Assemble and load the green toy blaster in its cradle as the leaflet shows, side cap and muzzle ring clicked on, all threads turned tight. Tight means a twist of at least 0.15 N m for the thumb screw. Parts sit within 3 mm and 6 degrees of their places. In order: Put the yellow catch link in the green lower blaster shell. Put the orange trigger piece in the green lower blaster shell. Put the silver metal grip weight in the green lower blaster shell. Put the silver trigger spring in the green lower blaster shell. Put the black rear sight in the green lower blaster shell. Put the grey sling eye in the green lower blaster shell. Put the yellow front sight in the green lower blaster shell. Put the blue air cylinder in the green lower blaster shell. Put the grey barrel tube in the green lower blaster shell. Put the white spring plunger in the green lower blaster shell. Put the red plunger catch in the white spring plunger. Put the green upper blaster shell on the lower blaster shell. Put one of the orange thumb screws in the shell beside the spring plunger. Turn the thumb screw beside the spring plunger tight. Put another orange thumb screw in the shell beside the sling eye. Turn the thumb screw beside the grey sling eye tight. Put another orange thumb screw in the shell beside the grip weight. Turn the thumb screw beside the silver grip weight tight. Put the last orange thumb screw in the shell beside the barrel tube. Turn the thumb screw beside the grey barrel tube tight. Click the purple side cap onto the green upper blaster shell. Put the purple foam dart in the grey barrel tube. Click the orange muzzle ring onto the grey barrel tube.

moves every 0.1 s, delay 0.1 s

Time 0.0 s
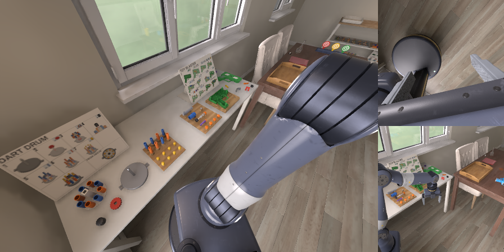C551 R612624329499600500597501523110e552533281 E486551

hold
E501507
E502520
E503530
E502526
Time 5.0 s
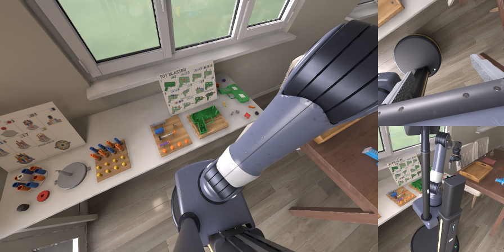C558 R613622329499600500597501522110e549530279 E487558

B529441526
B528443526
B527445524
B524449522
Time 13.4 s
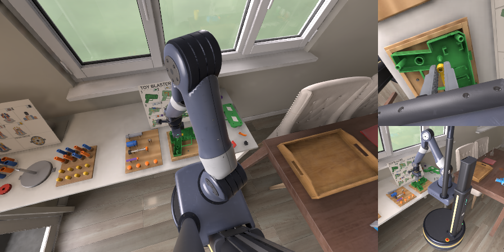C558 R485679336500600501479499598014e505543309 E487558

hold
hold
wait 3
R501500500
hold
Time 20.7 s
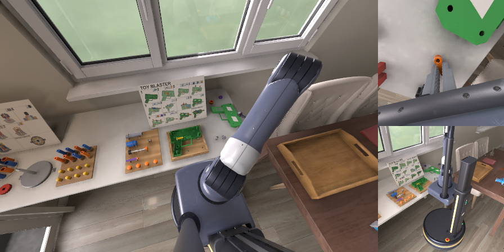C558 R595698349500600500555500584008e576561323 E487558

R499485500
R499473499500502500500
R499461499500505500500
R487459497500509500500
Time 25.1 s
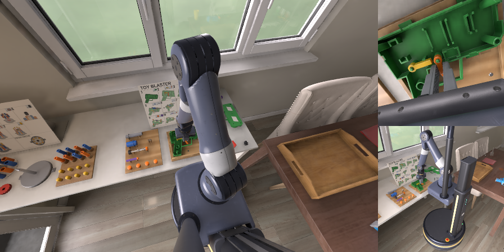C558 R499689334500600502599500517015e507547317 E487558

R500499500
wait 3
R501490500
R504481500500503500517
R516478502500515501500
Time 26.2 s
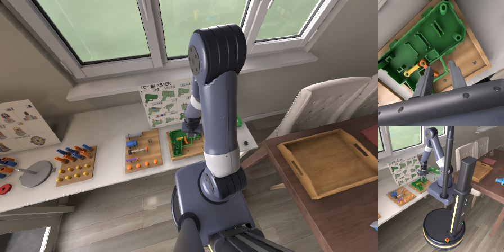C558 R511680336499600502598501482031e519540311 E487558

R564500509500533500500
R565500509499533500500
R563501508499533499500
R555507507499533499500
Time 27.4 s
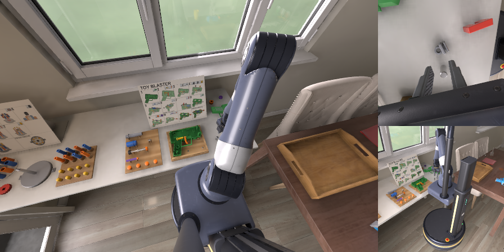C558 R556688342500600500540500408031e550547322 E487558

hold
R491502495
R482506492
R486511494
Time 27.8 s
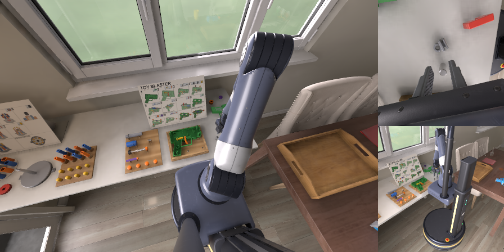C558 R552689341500600500540500409031e548548323 E487558

R493514497
R498510498
hold
hold
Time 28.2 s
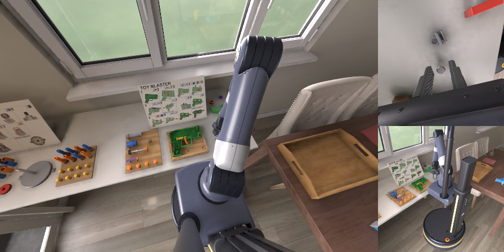C558 R550694340500600500540500409031e547551327 E487558

hold
R500500500500500500477
hold
hold
hold
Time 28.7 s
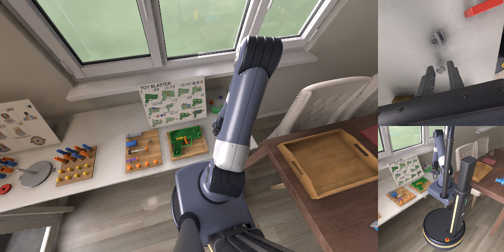C558 R550694340500600500540500409021e547551327 E487558

hold
hold
R500494500
R500485500
R500473499
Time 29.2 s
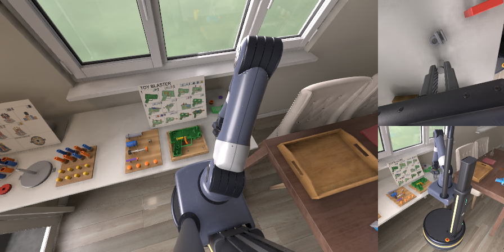C558 R550693340500600500540500409015e547550326 E487558

R500460498
R488460495
R469469491
R453481488
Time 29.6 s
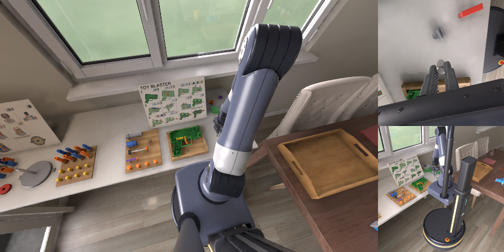C558 R548678340500600500540500409015e543540312 E487558

R446492486
R443499485
R443501485
R442500485500500502500
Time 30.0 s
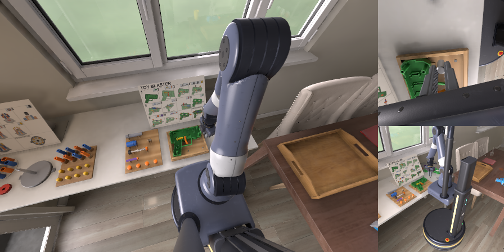C558 R526673334501600500541500409015e529535304 E487558

R441500484
R443500485
R442500484
R452506487
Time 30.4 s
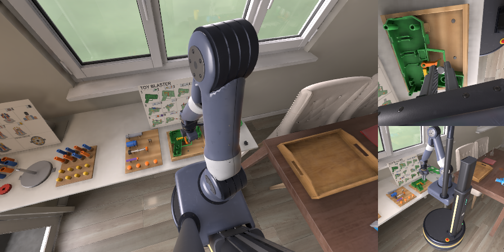C558 R501673327501600501541500409015e516535300 E487558

R468517491
R483523496
R494521499
R499514500
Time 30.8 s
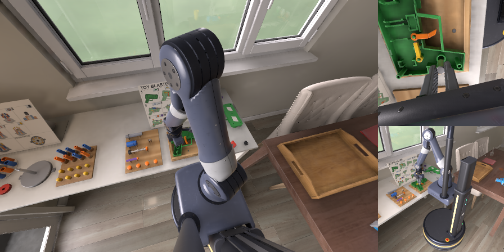C558 R487679323501600500541500409015e504540303 E487558

R500505500
hold
hold
R501500500
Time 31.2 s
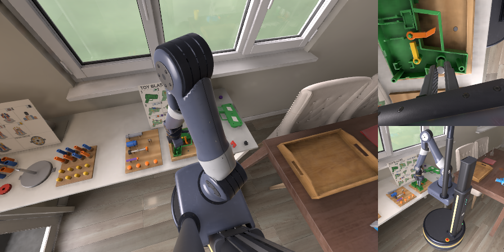C558 R486683323500600500541500409015e501543306 E487558

R501501500
R502503499
R502506499501500500500
R501508500
R500509500
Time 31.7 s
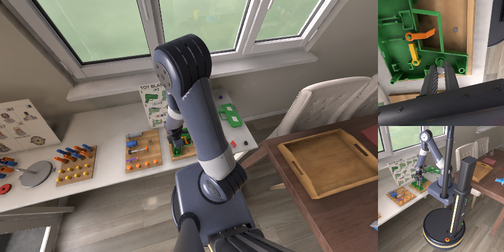C558 R486684323500600501541501409015e500544307 E487558

R501509500
R501507499
hold
hold
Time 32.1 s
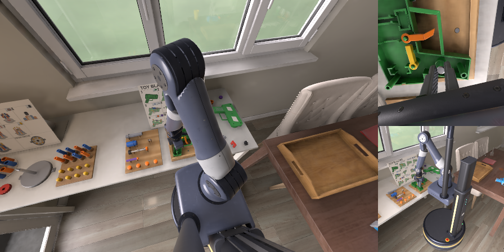C558 R486688323500600501541501409015e497547310 E487558

R501500500500500500510
R501500500500500500509
hold
hold
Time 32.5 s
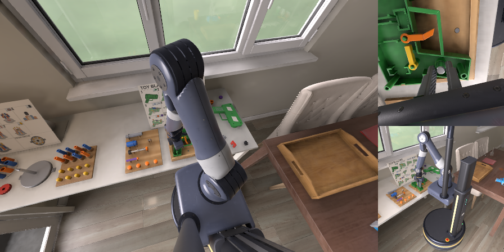C558 R486689323501600501541501409024e497547310 E487558

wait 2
R501489500
R498480501500500500494
R487478504500503500500
R474482508500505500500
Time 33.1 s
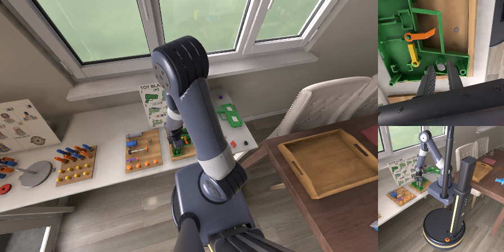C558 R486684323500600501541501409019e500544307 E487558

R460490513499506500500
R450497517499506501500
R445500519500506501500
R445500518500506501500
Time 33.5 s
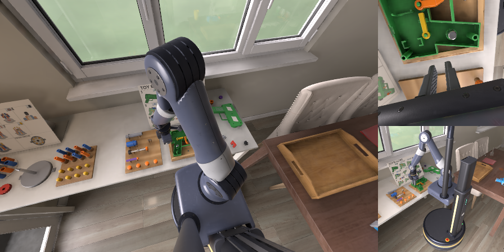C558 R469680329500600500533500405018e496544304 E487558

R451501516500506501500
R458505514500506501500
R476512508500504500500
R493517503500502500500
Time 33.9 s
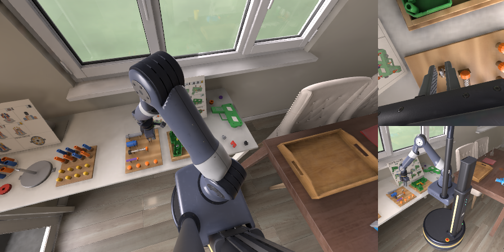C558 R447681336500600500524500403018e485552306 E487558

R501511500500501501500
hold
R501500500
R501500500
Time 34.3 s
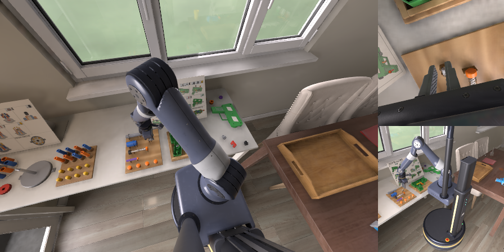C558 R445686337500600500522500402018e482556308 E487558

R499500499
R491502496500499500500
R484507494500498500500
R487512495
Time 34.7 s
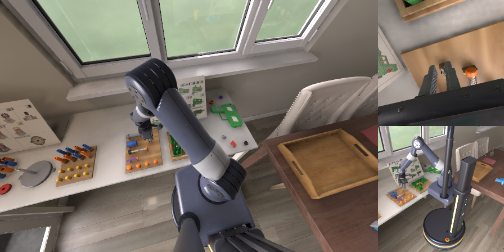C558 R444686336500600500522500402018e481557308 E487558

R495514498
R499509499
R500503499
hold
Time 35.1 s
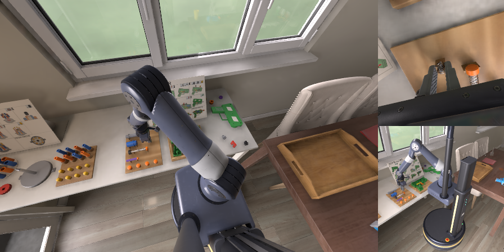C558 R440691335500600500523500403018e477561309 E487558

hold
R500501499500499500489
hold
hold
hold
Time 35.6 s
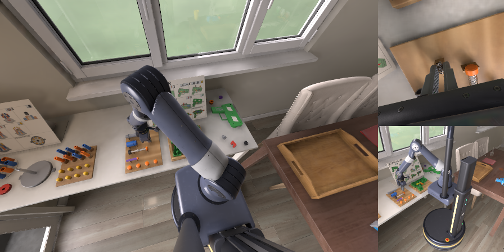C558 R440691335501600500524500403011e477561309 E487558

R501496500
R501487500
R506475500
R514465500
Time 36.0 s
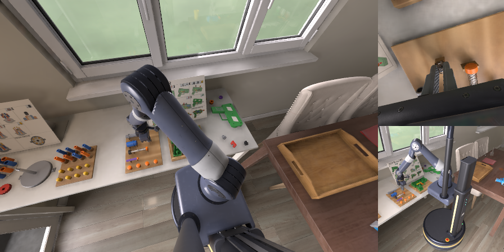C558 R440689335500600500524500403011e478559308 E487558

R529469502500501500500
R547486504
R560497505
R563500504
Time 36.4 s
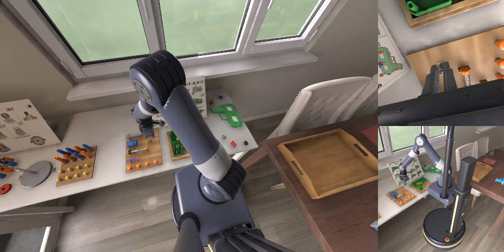C558 R452678336500600500523500403011e489549305 E487558

R563500504
R564500505
R563499505500500499500
R563500505
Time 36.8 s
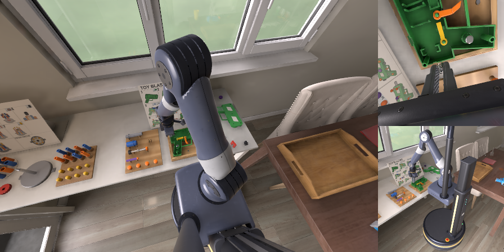C558 R479678338499600500523500403011e503543308 E487558

R555504504500501499500
R541511503
R525517502500500499500
R511518501
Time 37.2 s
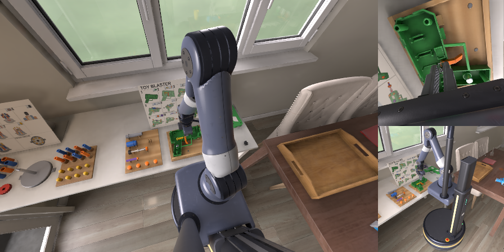C558 R501680340500600500522500403011e514542313 E487558

R502513501
R500506500
hold
hold
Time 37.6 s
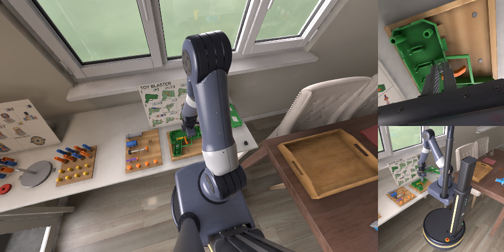C558 R504686340500600499523499403011e513546318 E487558

R500501499501500494500
R499502499503500488500
R499503500504500487500
R501503500503500489500
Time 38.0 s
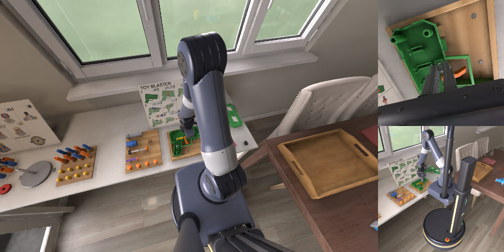C558 R504686340509600501523499403011e509546317 E487558

R501502500502500493500
R500502500
R499501499
R498500499
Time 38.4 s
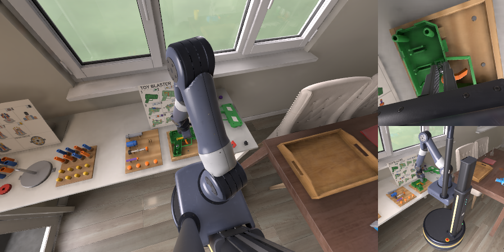C558 R504688340520598504523500403011e504549318 E487558

R498499499
R499500499500500501500
R500501499499500505500
R500502499498500508500
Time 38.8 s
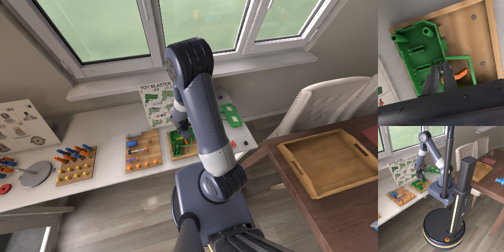C558 R503688340520598505523500403011e504549317 E487558

R501503499497500510500
R501502500497500511500
R501502500497500510500
R502501500498500507500
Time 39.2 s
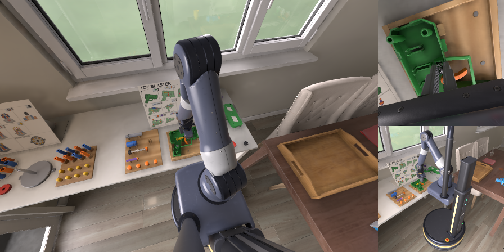C558 R503689340507600501523499403011e509548319 E487558

R502500500499500504500
hold
hold
hold
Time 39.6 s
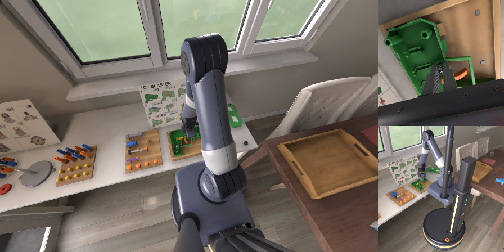C558 R504689340500600499523499403011e512548321 E487558

R500500499500500500510
R500500499500500500506
hold
hold
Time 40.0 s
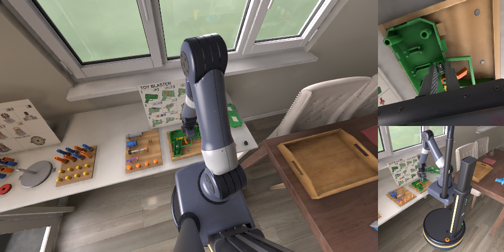C558 R504689340500600499523499403017e512548321 E487558

hold
hold
R501490500
R504480500501500500523
R517478498501501500500
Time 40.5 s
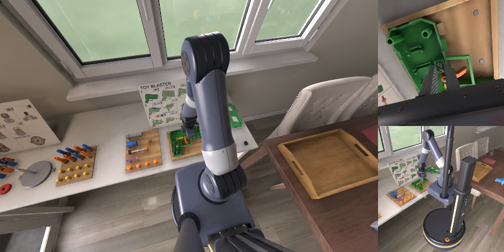C558 R504686340500600499523499403017e513547319 E487558

R533481497500502500500
R549488497
R560496496500501500500
R565500495500501499500
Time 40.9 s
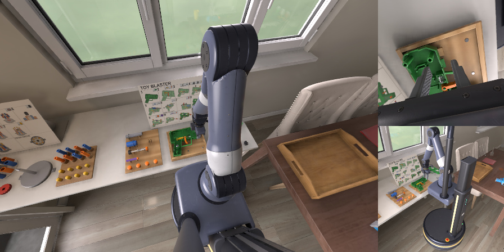C558 R520679339499600499521500402040e523540313 E487558

R567500495500501499500
R566500496500501499500
R567500495500502499500
R567500495
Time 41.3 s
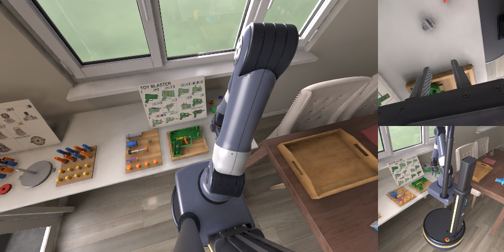C558 R548680337499600500519500402040e541540313 E487558

R565500495500501499500
R566500495500501498500
R567500495500501498500
R566500495500501499500
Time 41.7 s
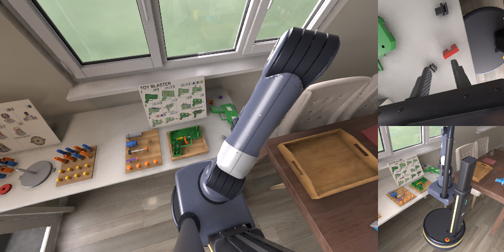C558 R576679335499600500517500402040e558541309 E487558

R565502495500502499500
R551513496
R536524498499501499500
R520528499
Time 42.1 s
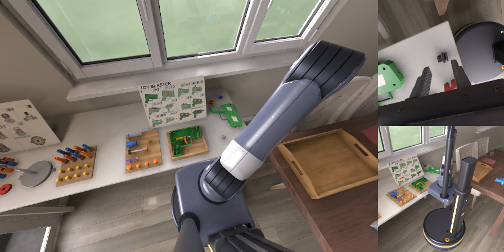C558 R600683333499600500515501401040e573546307 E487558

R506525500
R500515500
R499505500
hold
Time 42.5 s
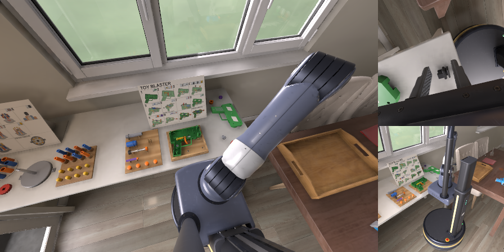C558 R603692333500600500515500401040e581554311 E487558

hold
hold
hold
R499499500
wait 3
R490505498
R481510497
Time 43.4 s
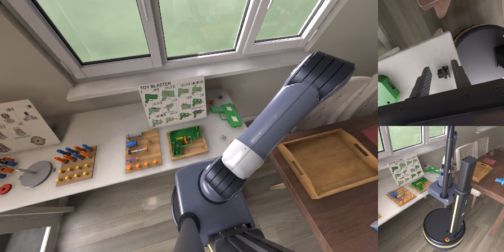C558 R603692333500600500515500401040e580554311 E487558

R485514499
R492515500
R497510499
hold
